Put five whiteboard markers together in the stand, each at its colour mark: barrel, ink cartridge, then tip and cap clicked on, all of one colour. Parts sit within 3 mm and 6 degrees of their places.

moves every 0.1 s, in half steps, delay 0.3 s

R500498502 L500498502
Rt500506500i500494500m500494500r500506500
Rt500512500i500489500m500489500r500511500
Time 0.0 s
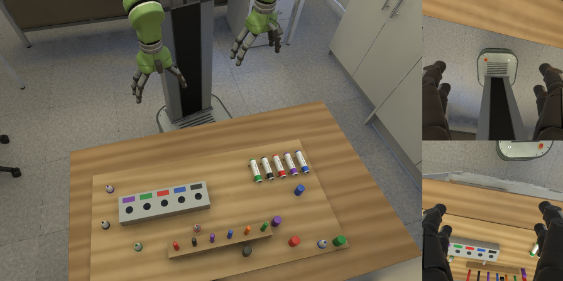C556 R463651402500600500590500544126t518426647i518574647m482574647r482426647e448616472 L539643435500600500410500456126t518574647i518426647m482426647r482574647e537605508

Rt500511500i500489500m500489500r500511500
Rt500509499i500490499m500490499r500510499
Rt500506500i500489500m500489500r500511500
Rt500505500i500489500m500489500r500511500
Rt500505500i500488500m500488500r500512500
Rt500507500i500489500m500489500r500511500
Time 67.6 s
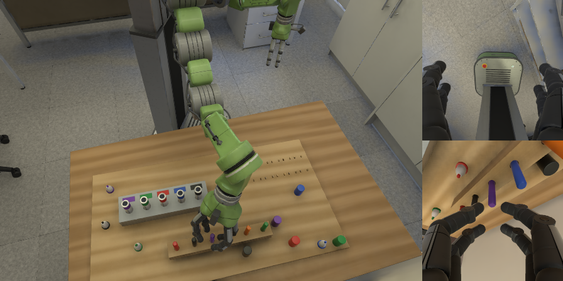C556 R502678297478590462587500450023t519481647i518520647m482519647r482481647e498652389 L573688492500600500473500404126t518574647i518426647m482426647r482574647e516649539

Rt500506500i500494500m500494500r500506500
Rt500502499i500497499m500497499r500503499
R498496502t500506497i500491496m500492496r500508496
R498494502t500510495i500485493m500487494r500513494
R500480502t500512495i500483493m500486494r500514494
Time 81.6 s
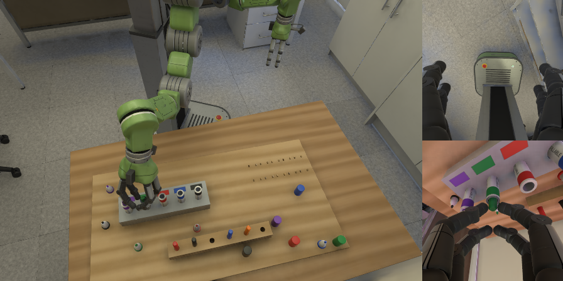C556 R454674320489590458596500474015t518485647i518516647m482510644r482490644e474661409 L572688492500600500473500404126t518574647i518426647m482426647r482574647e517649539

R559486438500526500500i500499500m500503501r500497501
R568496427500530500500i500499500m500502501
R570502428500532500500r500499501
R565510433498530500500
R556516443498526500500
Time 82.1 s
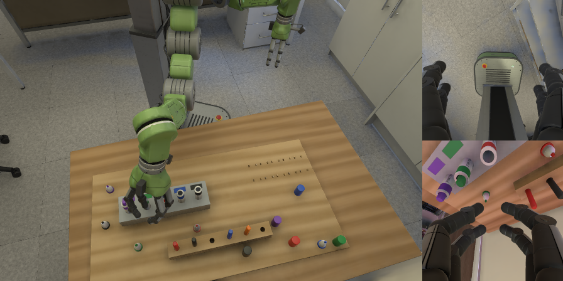C556 R466669307481590461590500456023t518480647i518519647m482519646r482481646e480653396 L572688492500600500473500404126t518574647i518426647m482426647r482574647e517649539

R540522460498518500500
R521520478
R508514492498502500500
hold
R499498504498500500500
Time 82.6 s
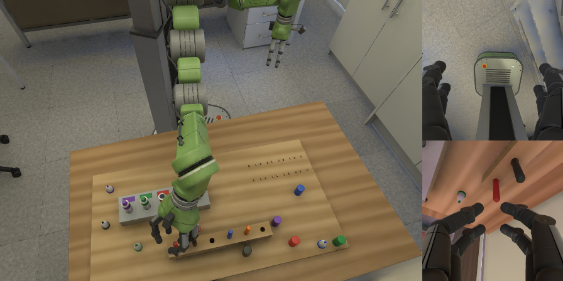C556 R478674294473590466580501439023t518480647i518519647m482519647r482481647e488646386 L573688492500600500473500404126t518574647i518426647m482426647r482574647e516649539

hold
hold
R493510494
R488524489
R490530491
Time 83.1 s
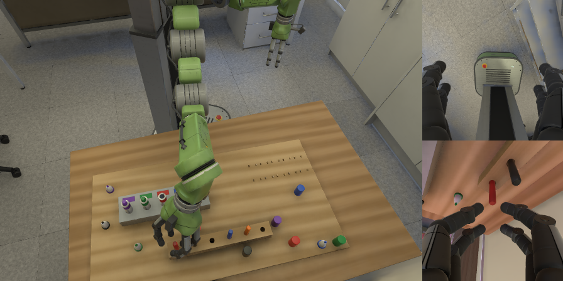C556 R479674293473590465580500439023t518480647i518519647m482519647r482481647e488647386 L573688492500600500473500404126t518574647i518426647m482426647r482574647e516649539

R493526496t500504500i500497500m500497500r500503500
Rt500506500i500495500m500495500r500506500
Rt500506500i500495500m500495500
Rt500506500i500495500m500495500r500506500
R499496504t500505500i500495500m500495500r500505500
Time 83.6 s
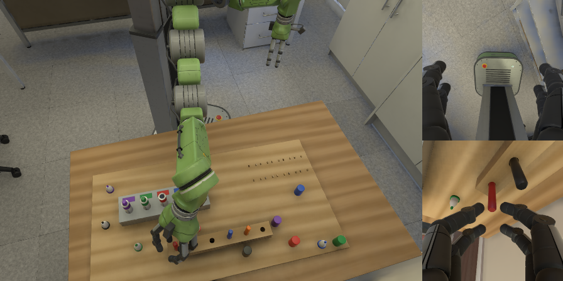C556 R477681291473590466579500439017t518484647i518517647m482517647r482483647e488648386 L573688492500600500473500404126t518574647i518426647m482426647r482574647e516649539

Rt500502499i500497499m500498499r500503499
R500494502t500506497i500491496m500493497r500508496
R500482502t500510495i500485493m500488494r500513494
R500466502t500511495i500484493m500487494r500513494
R498450502t500512495i500484493m500489495r500510495
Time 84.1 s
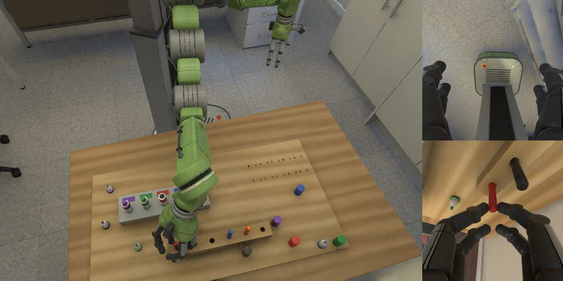C556 R477680291473590465580500439008t518488647i518513647m482510645r482491646e488648386 L573688492500600500473500404126t518574647i518426647m482426647r482574647e516649539

R497440505
R496430519500496500500
R493426537500490498500
R492432562500484498500
R490440582500482500500
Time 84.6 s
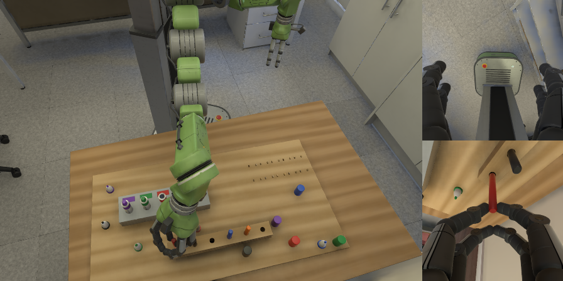C556 R477668292474590465580500440007t518489646i518512646m482506644r482495644e488644385 L573688492500600500473500404126t518574647i518426647m482426647r482574647e516649539

R486454595502480500500
R486466599502480498500
R486480597502482498500
R486492587504484501500
R490506563504490501500
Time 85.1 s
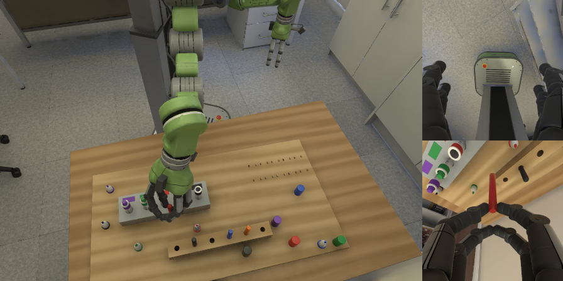C556 R475654312481590460589499454007t518489646i518512646m482506644r482495644e484647396 L573688492500600500473500404126t518574647i518426647m482426647r482574647e516649539

R493516539
R496514519502498500500
hold
hold
hold
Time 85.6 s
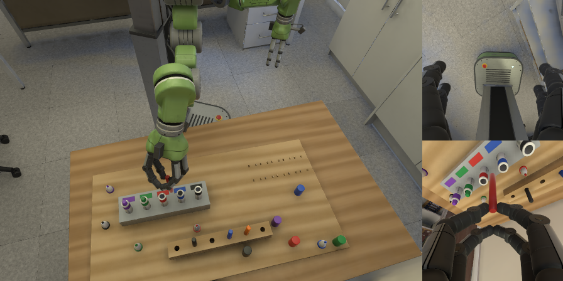C556 R473655326484590460592499462007t518489646i518512646m482506644r482495644e482651407 L573688492500600500473500404126t518574647i518426647m482426647r482574647e517649539

hold
hold
R499498504
hold
hold
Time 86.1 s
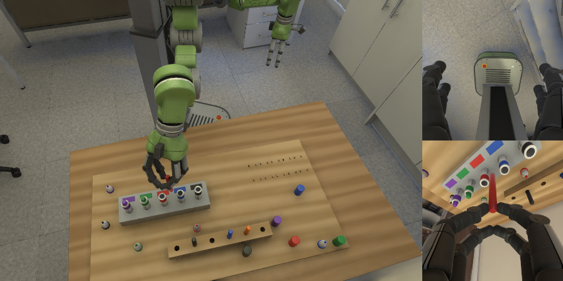C556 R473655326484590460592500462007t518489646i518512646m482506644r482495644e482651407 L573688492500600500473500404126t518574647i518426647m482426647r482574647e517649539

hold
R485498494
R470498487e488494489
R465502484e486494489
R471504485e488498491
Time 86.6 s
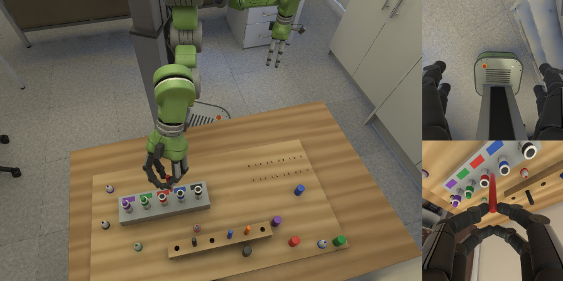C556 R472655326484590460592500462007t518489646i518512646m482506644r482495644e482651407 L573688492500600500473500404126t518574647i518426647m482426647r482574647e517649539

R483508494
R494512501
R500518502
R500528502
R500542502
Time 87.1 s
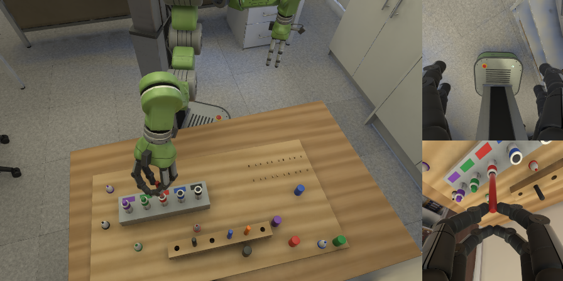C556 R466658323484590460592500462007t518489646i518512646m482506644r482495644e480651406 L572688492500600500473500404126t518574647i518426647m482426647r482574647e517649539

R500554502
R500558502
R499556504
R499546504
R499532504
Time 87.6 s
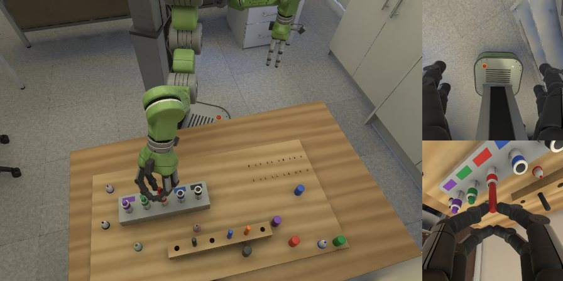C556 R466669323484590460592500462007t518489646i518512646m482506644r482495644e480659409 L573688492500600500473500404126t518574647i518426647m482426647r482574647e517649539

R498514502
hold
R498498502
hold
Rt500508497i500487495m500492497r500507497
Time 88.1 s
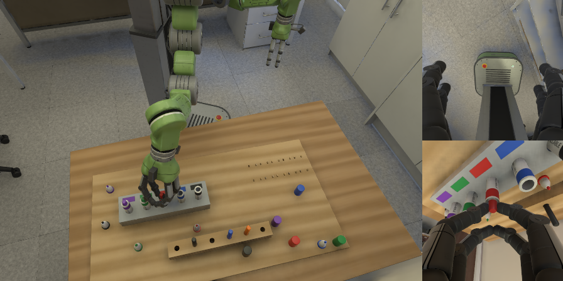C556 R466677323484590460592500462007t518489646i518512646m482506644r482495644e480663412 L573688492500600500473500404126t518574647i518426647m482426647r482574647e517649539

R499496504t500503499i500496499m500497499r500502499
Rt500499500i500501500m500501500r500499500
R500496502i500501500m500501500r500499500
R500494502t500498500i500502500m500502500r500499500
R500478502t500498500i500502500m500502500r500498500
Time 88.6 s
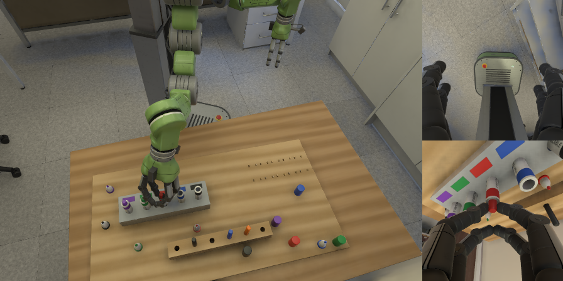C556 R466676323484590460592500462009t518488647i518513647m482507644r482494644e480663412 L573688492500600500473500404126t518574647i518426647m482426647r482574647e517649539

R504462499t500494499i500505499m500506500r500493500
R525450491500504500500t500494500i500505500m500508502r500490502
R550448481500508500500m500508502r500490502
R575456468500514500500m500506501
R593470460500516500500m500503501
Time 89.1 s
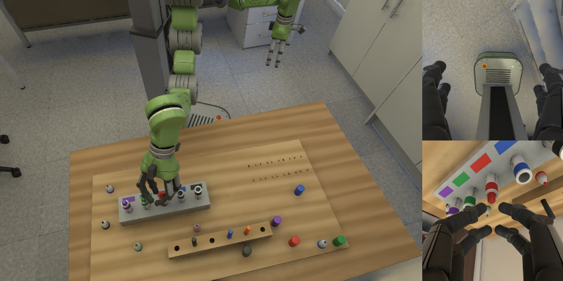C556 R468670322483590460592500461020t518482646i518518646m482513645r482488645e481659409 L572688492500600500473500404126t518574647i518426647m482426647r482574647e517649539

R604484456498516500500
R604496456498514500500
R604506456498514500500m500501500
R602514458498516500500
R595526462498514500500
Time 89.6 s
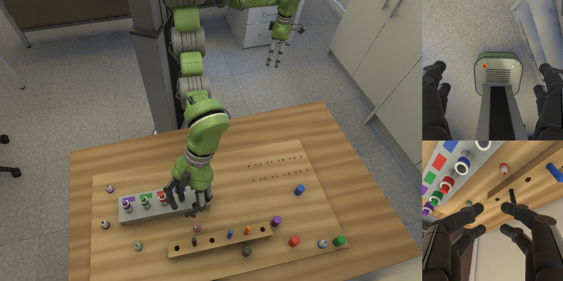C556 R492664311478590463586500449023t518481647i518520647m482519647r482481646e493650397 L573688492500600500473500404126t518574647i518426647m482426647r482574647e517649539

R581536467498512500500
R554540478498508498500
R527536488
R507522497
R500506502
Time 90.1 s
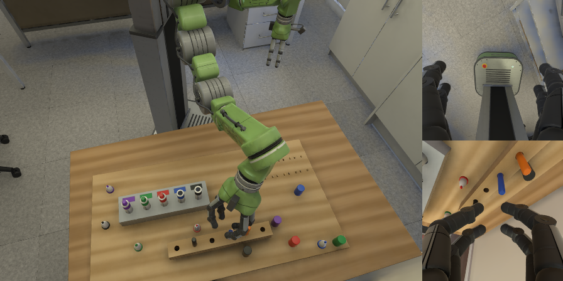C556 R514671302473590466579501439023t518480647i518520647m482520647r482481646e506645390 L573688492500600500473500404126t518574647i518426647m482426647r482574647e516649539

R497498503498500500500
hold
R498500502
R493512496
R488522491
